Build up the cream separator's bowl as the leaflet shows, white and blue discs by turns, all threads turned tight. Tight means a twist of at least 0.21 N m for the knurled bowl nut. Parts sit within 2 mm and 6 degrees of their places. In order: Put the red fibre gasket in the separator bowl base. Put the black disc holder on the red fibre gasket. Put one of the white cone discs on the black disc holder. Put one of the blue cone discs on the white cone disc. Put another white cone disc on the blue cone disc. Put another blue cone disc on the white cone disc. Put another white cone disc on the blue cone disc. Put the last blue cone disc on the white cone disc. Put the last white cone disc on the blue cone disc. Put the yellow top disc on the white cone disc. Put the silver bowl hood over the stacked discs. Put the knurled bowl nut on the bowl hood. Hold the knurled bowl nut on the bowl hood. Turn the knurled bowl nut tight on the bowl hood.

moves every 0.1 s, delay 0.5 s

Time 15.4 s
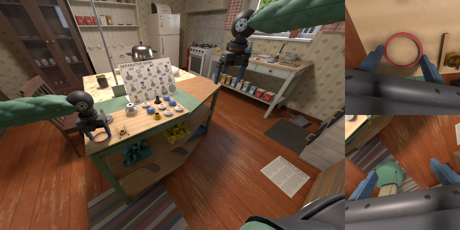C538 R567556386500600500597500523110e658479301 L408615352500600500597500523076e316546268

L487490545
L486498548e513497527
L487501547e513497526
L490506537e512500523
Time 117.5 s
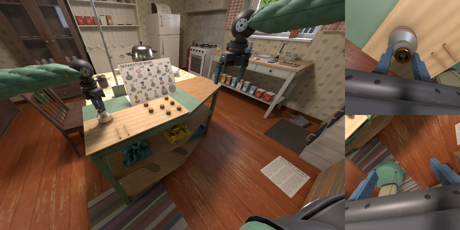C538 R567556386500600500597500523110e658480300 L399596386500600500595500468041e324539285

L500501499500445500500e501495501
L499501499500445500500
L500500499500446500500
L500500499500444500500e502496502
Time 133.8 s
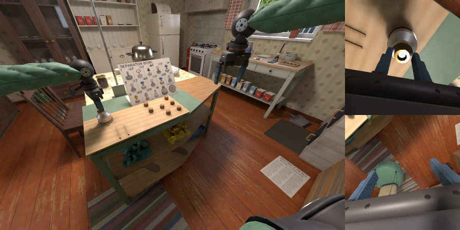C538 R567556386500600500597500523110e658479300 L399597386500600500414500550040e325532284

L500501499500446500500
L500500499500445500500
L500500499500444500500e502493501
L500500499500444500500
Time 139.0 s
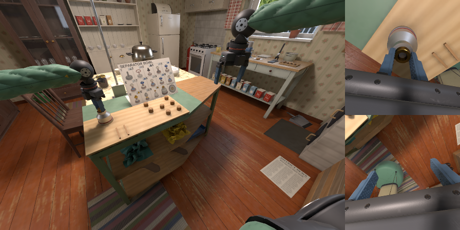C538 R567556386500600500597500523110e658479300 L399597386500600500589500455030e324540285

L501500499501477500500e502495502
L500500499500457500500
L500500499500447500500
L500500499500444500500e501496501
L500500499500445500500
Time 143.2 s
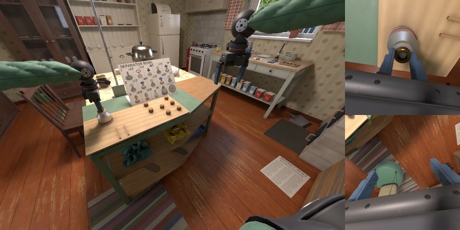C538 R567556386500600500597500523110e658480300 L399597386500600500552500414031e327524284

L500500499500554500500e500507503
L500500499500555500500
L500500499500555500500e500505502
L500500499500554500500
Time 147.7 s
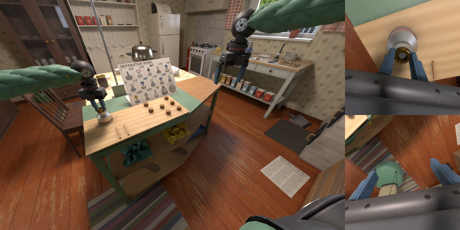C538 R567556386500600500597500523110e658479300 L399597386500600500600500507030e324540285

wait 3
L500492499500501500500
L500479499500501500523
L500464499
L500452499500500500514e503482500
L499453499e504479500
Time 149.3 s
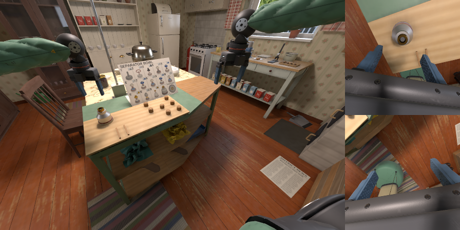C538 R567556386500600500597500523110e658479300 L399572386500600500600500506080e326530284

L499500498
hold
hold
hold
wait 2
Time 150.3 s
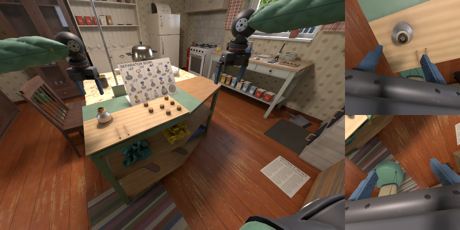C538 R567556386500600500597500523110e658479300 L399572385500600499600500506080e326530284

hold
hold
hold
hold
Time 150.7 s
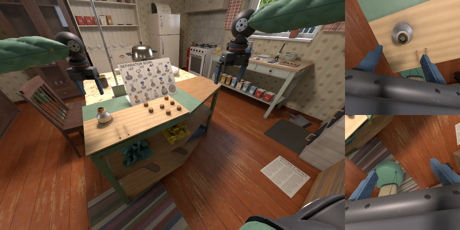C538 R567556386500600500597500523110e658479300 L399572385500600499600500506080e326530284

done
